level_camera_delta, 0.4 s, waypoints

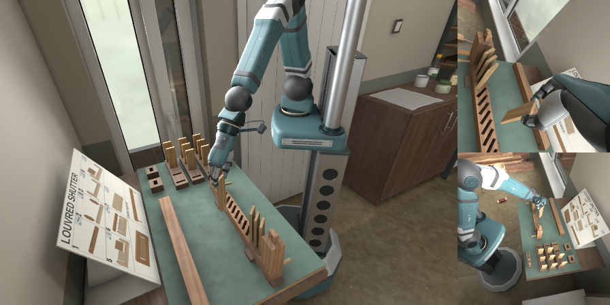R -47 445 560, -9 99 5, -50 -1 -86, 18, tips 15 24 124, 16 70 125, 6 45 63. Base. Camera 649, -3 53 85, 100 5 0

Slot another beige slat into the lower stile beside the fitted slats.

R564501441500483499485t501508499i501491498m500500500 B500500500
